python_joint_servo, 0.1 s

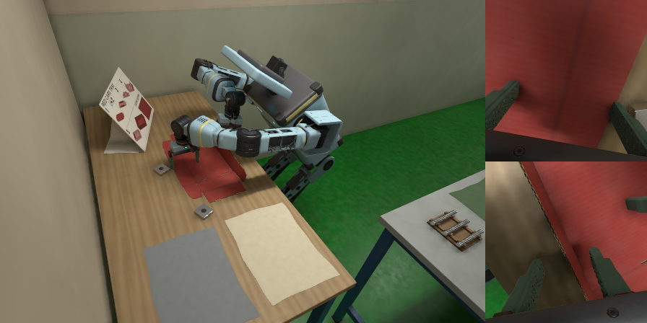R joints 145 16 -91 120 97 -88 23, 398 -9 893, 21 0 -98, 97 -15 21, 56. L joints 133 4 -100 63 -79 85 -30, 605 3 815, 0 1 -100, 100 3 0, 110. Torso joints 268. Base. Camera 878 1029 1688, -38 -68 -63, -89 45 6
right.servo_j([2.532, 0.277, -1.580, 2.095, 1.691, -1.532, 0.399])
right.gripper.move(0.056)
left.servo_j([2.327, 0.072, -1.750, 1.107, -1.375, 1.488, -0.523])
left.gripper.move(0.110)
torso.move(0.268)
base.move(0.000, 0.000, 0.000)

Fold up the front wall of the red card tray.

right.servo_j([2.525, 0.281, -1.574, 2.070, 1.723, -1.538, 0.475])
right.gripper.move(0.061)
left.servo_j([2.327, 0.072, -1.749, 1.108, -1.370, 1.495, -0.530])
